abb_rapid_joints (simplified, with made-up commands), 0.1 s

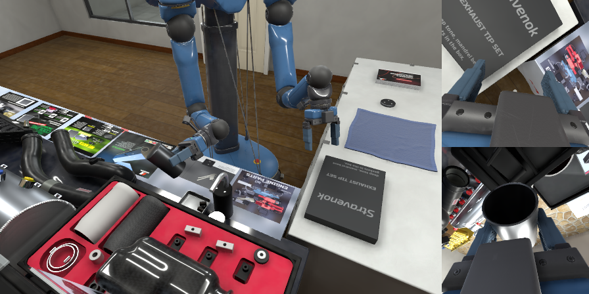R joints -5 7 109 -80 -70 -84, 566 -378 173, 47 -88 0, 74 39 54, 65. L joints -8 30 108 0 -109 10, 636 133 150, 49 -7 -87, 1 -100 9, 94. Torso joints 481. Camera 1206 -359 757, -73 18 -66, 28 96 -6
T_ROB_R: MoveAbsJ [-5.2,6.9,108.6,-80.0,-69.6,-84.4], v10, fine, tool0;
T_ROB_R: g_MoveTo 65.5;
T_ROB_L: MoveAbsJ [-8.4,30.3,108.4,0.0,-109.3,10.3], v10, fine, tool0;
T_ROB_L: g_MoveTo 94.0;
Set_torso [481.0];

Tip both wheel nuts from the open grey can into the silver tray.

T_ROB_R: MoveAbsJ [-4.9,6.2,109.8,-79.5,-69.1,-85.1], v50, fine, tool0;
T_ROB_R: g_MoveTo 55.5;
